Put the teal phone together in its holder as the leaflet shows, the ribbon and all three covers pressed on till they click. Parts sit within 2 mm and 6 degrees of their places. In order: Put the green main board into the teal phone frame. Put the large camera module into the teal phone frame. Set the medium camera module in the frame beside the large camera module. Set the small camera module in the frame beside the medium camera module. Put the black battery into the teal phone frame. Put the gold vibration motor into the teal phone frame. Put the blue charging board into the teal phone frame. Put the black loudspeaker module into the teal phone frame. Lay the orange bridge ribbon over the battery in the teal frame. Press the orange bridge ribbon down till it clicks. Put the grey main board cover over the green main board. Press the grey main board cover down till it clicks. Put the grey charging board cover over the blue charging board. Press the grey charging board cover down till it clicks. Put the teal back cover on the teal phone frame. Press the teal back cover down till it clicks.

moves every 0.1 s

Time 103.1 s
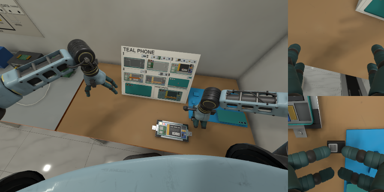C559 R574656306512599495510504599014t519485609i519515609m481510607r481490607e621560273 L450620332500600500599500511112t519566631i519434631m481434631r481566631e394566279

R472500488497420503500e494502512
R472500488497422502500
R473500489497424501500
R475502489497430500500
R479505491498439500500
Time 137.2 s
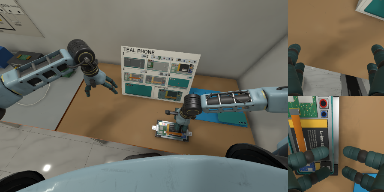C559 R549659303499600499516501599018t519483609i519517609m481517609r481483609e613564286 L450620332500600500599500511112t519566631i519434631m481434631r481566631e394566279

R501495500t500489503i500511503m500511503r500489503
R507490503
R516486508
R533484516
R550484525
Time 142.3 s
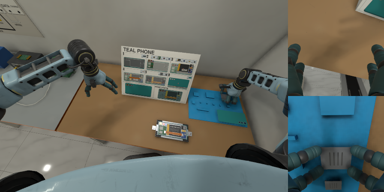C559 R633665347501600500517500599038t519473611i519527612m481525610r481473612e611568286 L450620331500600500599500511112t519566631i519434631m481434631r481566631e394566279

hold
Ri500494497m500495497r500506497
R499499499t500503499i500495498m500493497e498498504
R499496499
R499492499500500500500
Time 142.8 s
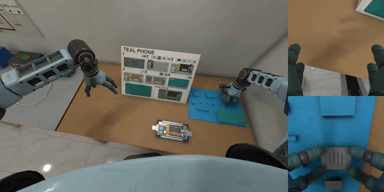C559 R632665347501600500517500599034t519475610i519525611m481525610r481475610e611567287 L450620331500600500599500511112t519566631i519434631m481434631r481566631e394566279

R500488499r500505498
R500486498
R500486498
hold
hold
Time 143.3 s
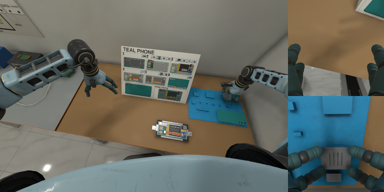C559 R632661347501600500517500599034t519475610i519525611m481525610r481475610e613564285 L450620331500600500599500511112t519566631i519434631m481434631r481566631e394566279

R499497499
hold
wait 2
R499496499
R498492498
R495485497
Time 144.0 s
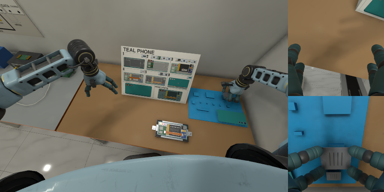C559 R632660347501600500517500599034t519475610i519525611m481525610r481475610e614563285 L450620331500600500599500511112t519566631i519434631m481434631r481566631e394566279

R490479494
R479475489t500503498i500497499m500493496
R466474482
R450480474
R437486468
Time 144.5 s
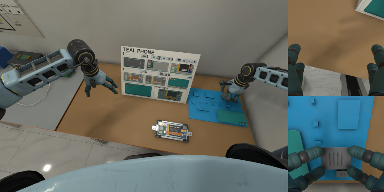C559 R622651342501600500517499599034t519475610i519525610m481525610r481475610e620557277 L450620331500600500599500511112t519566631i519434631m481434631r481566631e394566279

R427493463
R420496460
R416498458
R415499456499500502500e501498499
R415499456
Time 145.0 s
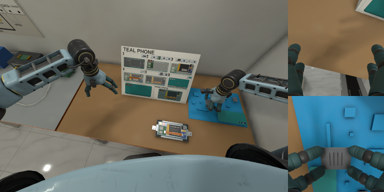C559 R595650329501600501517499599034t519475610i519525610m481525610r481475610e623555270 L450620332500600500599500511112t519566631i519434631m481434631r481566631e394566279

R415499456
R415499456
R415500455
R415500455e478511539
R415500456e470515546
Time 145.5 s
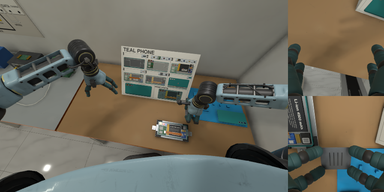C559 R560650311501600500517500598034t519475610i519525610m481525610r481475610e619557278 L450620332500600500599500511112t519566631i519434631m481434631r481566631e394566279

R417501457500500502500e463517549
R421502459e455521549
R430508463
R441515468
R457521476
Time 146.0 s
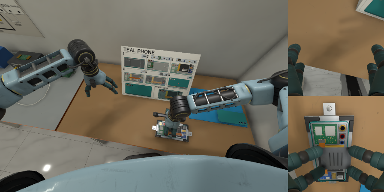C559 R532653297500600500517500598034t519475610i519525610m481525610r481475610e604565296 L450620331500600500599500511112t519566631i519434631m481434631r481566631e394566279

R471525484
R484524490
R492522495
R497515497
R499510499
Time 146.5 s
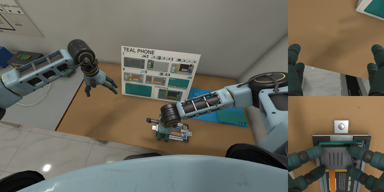C559 R526661294499600500517500599034t519475610i519525610m481525610r481475610e595573299 L450620331500600500599500511112t519566631i519434631m481434631r481566631e394566279

hold
hold
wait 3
R501500499
R502500499i500497500m500492495
hold
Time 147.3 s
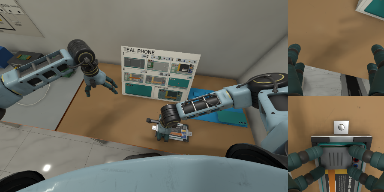C559 R527662294499600500517500598034t519475610i519525611m481525610r481475610e595573299 L450620331500600500599500511112t519566631i519434631m481434631r481566631e394566279

hold
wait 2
R501501499
R501502499
hold
R501502499
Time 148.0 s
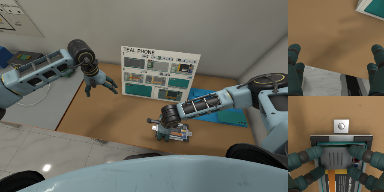C559 R527663294499600500517500598034t519475610i519525611m481525610r481475610e596574299 L450620331500600500599500511112t519566631i519434631m481434631r481566631e394566279

R500502499500500499500
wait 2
Ri500498500m500494496r500503499
Rt500501500i500499500m500498499r500501500
Rt500499501i500501501m500501501r500499501
hold
Rt500499501
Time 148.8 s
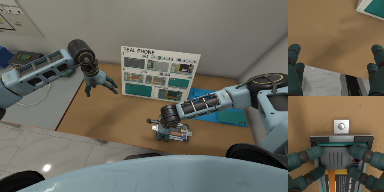C559 R527663294500600500517500599034t519474611i519525611m481525610r481474610e595574299 L450620332500600500599500511112t519566631i519434631m481434631r481566631e394566279

Rm500501501r500499501
Rt500499501i500502502
R501498499m500501501r500499501
R501496499
Rm500501501r500499501
R500497499i500501500
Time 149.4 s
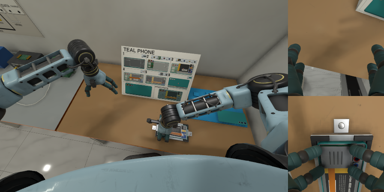C559 R527663294500600500517500598037t519473612i519527612m481526611r481473611e596574299 L450620332500600500599500511112t519566631i519434631m481434631r481566631e394566279

hold
hold
Rt500502498i500498497m500498498r500502498
Ri500494497
Rt500502498i500498498
Rt500503499i500497499m500497499r500503499
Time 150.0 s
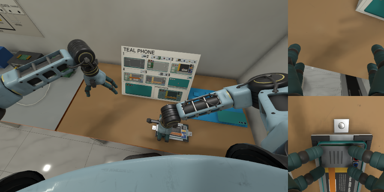C559 R527662294500600500517500598032t519475610i519524610m481525610r481475610e596573299 L450620331500600500599500511112t519566631i519434631m481434631r481566631e394566279

Rt500503499i500497499m500497499r500503499
Rt500504499m500497499r500503499
Rt500501499i500498499m500498499r500501499
Rt500503499i500496498m500495498r500503498
Rt500501500i500498499m500498499r500502499
R500502499t500503499i500496498m500496498r500504498
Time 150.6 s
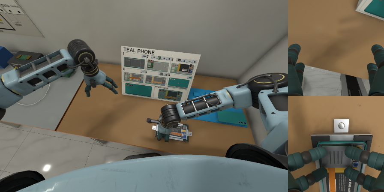C559 R527662294500600500517500598023t519480609i519519608m481520608r481479608e596573299 L450620331500600500599500511112t519566631i519434631m481434631r481566631e394566279

R500504499t500500501i500501501m500501501r500501501
R500507499m500501501e497501502
R500508499t500499501e497501502
R500509499
R501511499
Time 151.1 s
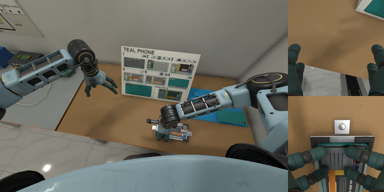C559 R527664294499600500517500599023t519480608i519520608m481520608r481480608e595574300 L450620332500600500599500511112t519566631i519434631m481434631r481566631e394566279

R501512500i500501501r500499501
R501511500500500500500t500499501m500501502
Ri500502502r500498502
Rt500498502i500503503m500502504r500498503
R501506499
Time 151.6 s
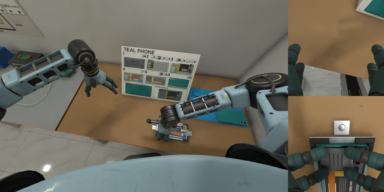C559 R527664295499600500517500599021t518481607i519519607m481519607r481481607e595574300 L450620332500600500599500511112t519566631i519434631m481434631r481566631e395566280

R501503499i500504504m500502505r500497504
R501499499t500497503m500503505r500496504
R501496499i500504504m500503505r500496504
R501495499i500504504r500496504
R502493499t500496502i500506503m500506504r500494503
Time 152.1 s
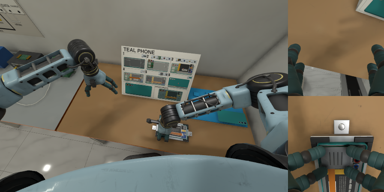C559 R527663294500600500517500599028t518478610i519522611m481521611r481478611e595573299 L450620332500600500599500511112t519566631i519434631m481434631r481566631e395566279

R503490502t500498499m500506502r500494501
R506488506t500499499i500502499m500503500r500498499
R511488514i500499498m500500498r500501498
R517490522i500498497m500498497
R521493528r500502498
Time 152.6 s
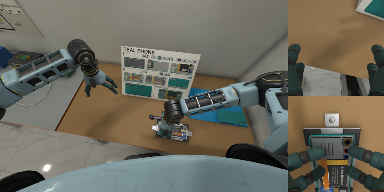C559 R530659299499600500517500599031t518477609i519524610m481523610r481476610e598570298 L450620332500600500599500511112t519566631i519434631m481434631r481566631e394566279

R523496531i500499499e514486494
R520499526e511488496
R515500519
R509500511
hold
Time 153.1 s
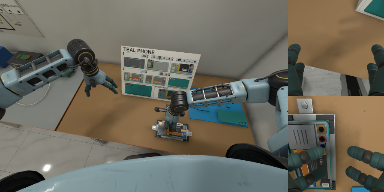C559 R537658307499600500517500599030t518477609i519523609m481523609r481477609e603566296 L450619331500600500599500511112t519566631i519434631m481434631r481566631e394566279

hold
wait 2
R501497499
R501493499
R505487500
R510482502500500499500
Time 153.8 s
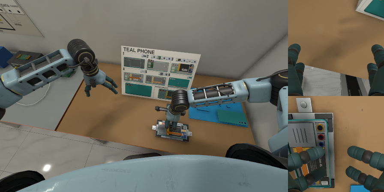C559 R537657308499600500517500599030t518477609i519523609m481523609r481477609e604565296 L450619331500600500599500511112t519566631i519434631m481434631r481566631e394566279

R522479506500500498500
R536479510499500497500
R553484515499500496500
R567489519499500495500e531483466
R579495522499500494500e529483464
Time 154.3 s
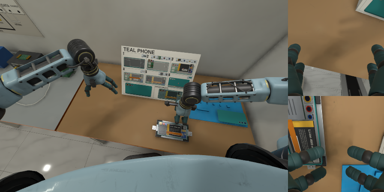C559 R552650312503600500517500599030t518477609i519523609m481523609r481477609e613559287 L450619331500600500599500511112t519566631i519434631m481434631r481566631e394566279

R586498524499500493500
R589499526499500492500
R590499526499500492500
R591499526499500492500
R591499526499500492500
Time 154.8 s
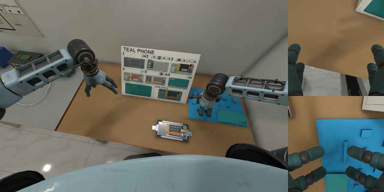C559 R585650322511599498517500599030t518477609i519523609m481523609r481477609e622555274 L450619332500600500599500511112t519566631i519434631m481434631r481566631e394566279

R592500526499500492500
R592500526499500491500
R591499526499500491500
R591499526499500491500e495500513
R589499526499500492500
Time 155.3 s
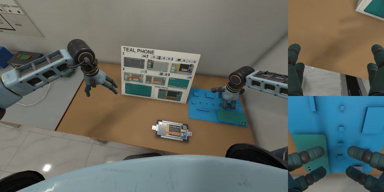C559 R620650332521598495517501599030t518477609i519523609m481523609r481477609e623555271 L450619332500600500599500511112t519566631i519434631m481434631r481566631e394566279

R585500526499500492500
R576505523500500493500
R564511519500500493500
R547516514
R531520510
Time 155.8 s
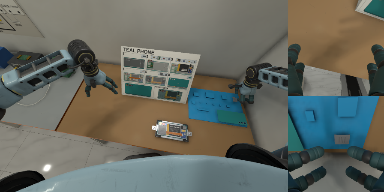C559 R649653340528596494518501598030t518477609i519523609m481523609r481477609e617559281 L450620331500600500599500511112t519566631i519434631m481434631r481566631e394566279

R517520506501499497500
R507519503
R502514501
hold
R499504499
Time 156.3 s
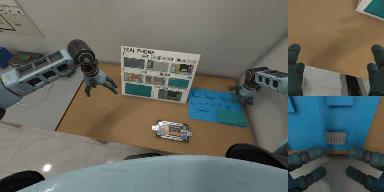C559 R653660342530595494517500599030t518477609i519523609m481523609r481477609e613565285 L450620331500600500599500511112t519566631i519434631m481434631r481566631e394566279

hold
hold
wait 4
R498498498
hold
hold
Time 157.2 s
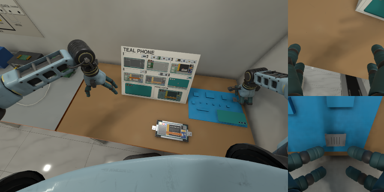C559 R653660342530595495517500599030t518477609i519523609m481523609r481477609e613565285 L450620331500600500599500511112t519566631i519434631m481434631r481566631e394566279

R498498499
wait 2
R499501499
R499503499
R499507498
R499509498
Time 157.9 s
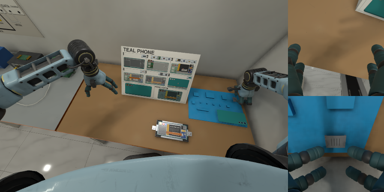C559 R653661342530595495517500599030t518477609i519523609m481523609r481477609e612566286 L450620331500600500599500511112t519566631i519434631m481434631r481566631e394566279

R499509498
R499508499
hold
R499502499
hold
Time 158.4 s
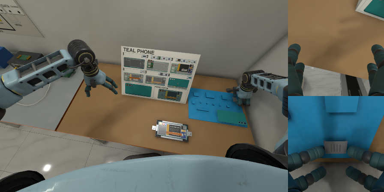C559 R653664342530595494517500599030t518477609i519523609m481523609r481477609e610568287 L450620331500600500599500511112t519566631i519434631m481434631r481566631e394566279

hold
Rt500505500i500495500m500495500r500505500
hold
Rt500505500i500495500m500495500
Rt500505500i500495500m500496500r500505500
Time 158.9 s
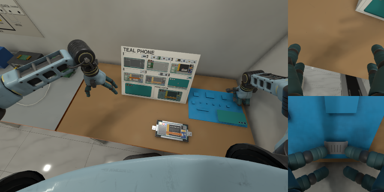C559 R653664342530595495517500599022t518481609i519519609m481519609r481481609e610568287 L450620331500600500599500511112t519566631i519434631m481434631r481566631e394566279

Rt500502499i500497499m500498499r500502499
Rt500502498i500497498m500497498r500503498
Rt500502498r500501499
R499497499
R499495498
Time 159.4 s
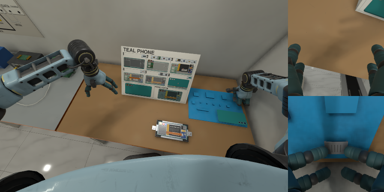C559 R653664342530595495517500599020t519482609i519519609m481515608r481484608e610568287 L450620331500600500599500511112t519566631i519434631m481434631r481566631e394566279

R499491498
R500488498
R500486498
R499486499
hold
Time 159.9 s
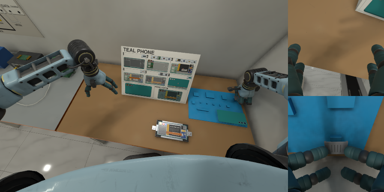C559 R653661342530595495517500599020t519482609i519519609m481515607r481484608e613565285 L450620331500600500599500511112t519566631i519434631m481434631r481566631e394566279

hold
hold
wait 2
R499495498
R498492498
R494486496e507488496
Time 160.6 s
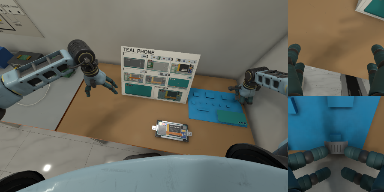C559 R653659342530595495517500599020t519482609i519519609m481515607r481484608e614564284 L450620331500600500599500511112t519566631i519434631m481434631r481566631e394566279

R488481494
R475477488
R461477481
R445482473
R432488467i500496498m500499500r500501500
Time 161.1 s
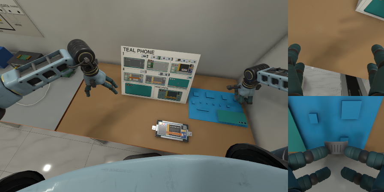C559 R643651338531595495517500599020t519482609i519519609m481515607r481484608e620556276 L450619331500600500599500511112t519566631i519434631m481434631r481566631e394566279

R423493461i500495498
R418496458t500503499i500495497m500498499r500502499
R417497455i500494497r500502499
R417498454
R418499451t500504498m500498499r500502499
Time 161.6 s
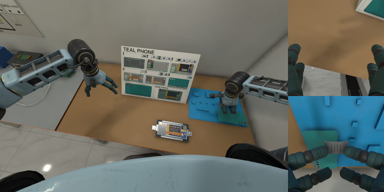C559 R613650323531595496517499599020t519482609i519518609m481513607r481486607e624555268 L450620332500600500599500511112t519566631i519434631m481434631r481566631e394566279

R418500450i500494497e497501510
R419500448
R421500447
R422500446
R425502445e479514539
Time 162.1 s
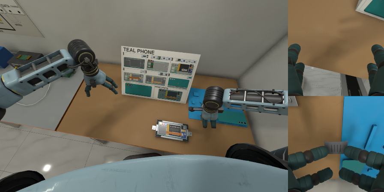C559 R583650304531595496517499599020t519482609i519518609m481512606r481487606e622557274 L450620332500600500599500511112t519566631i519434631m481434631r481566631e394566279

R432507449500500502500e473518542
R442514454
R457520465
R470524474499500501500
R483524485
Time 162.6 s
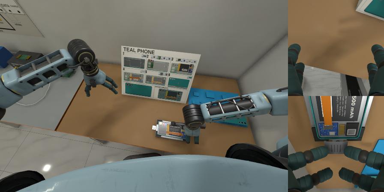C559 R562655288530595496517499599020t519482609i519518609m481512606r481487606e612564288 L450619332500600500599500511112t519566631i519434631m481434631r481566631e394566279

R491521491
R496515496
R499509498m500501501r500499501
Rt500503499i500496498m500502502r500498502
R500502499m500503502
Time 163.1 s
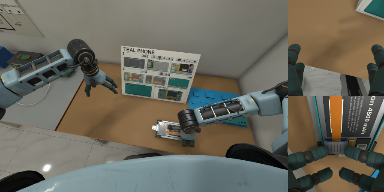C559 R560660286530595495517500599020t519482609i519518609m481512606r481487607e608568290 L450619332500600500599500511112t519566631i519434631m481434631r481566631e394566279

Rr500498501
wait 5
R501500499
hold
hold
hold
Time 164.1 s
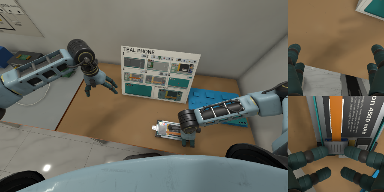C559 R560661286530595495517500599020t519482610i519518609m481515608r481485608e608568290 L450619332500600500599500511112t519566631i519434631m481434631r481566631e394566279

hold
R500501500499500499500
R501501500498500499500
R501502500
R501502499498500499500
hold
